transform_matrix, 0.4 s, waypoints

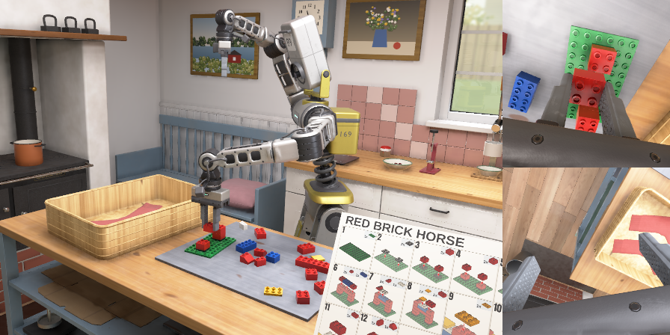R 399 -63 536, 0 0 -100, 0 100 0, 110. L 432 450 95, -1 -1 -100, 85 -53 0, 30. Base. Camera 393 1793 618, -6 -97 -24, -100 5 3
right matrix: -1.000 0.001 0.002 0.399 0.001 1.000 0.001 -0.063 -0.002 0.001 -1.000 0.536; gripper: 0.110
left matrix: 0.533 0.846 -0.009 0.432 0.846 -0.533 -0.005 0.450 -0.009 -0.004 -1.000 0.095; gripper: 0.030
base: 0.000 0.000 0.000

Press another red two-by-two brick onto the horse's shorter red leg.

right matrix: -1.000 0.001 0.001 0.399 0.001 1.000 0.001 -0.063 -0.001 0.001 -1.000 0.536
left matrix: 0.510 0.860 -0.005 0.455 0.860 -0.510 -0.003 0.455 -0.006 -0.003 -1.000 0.088; gripper: 0.000
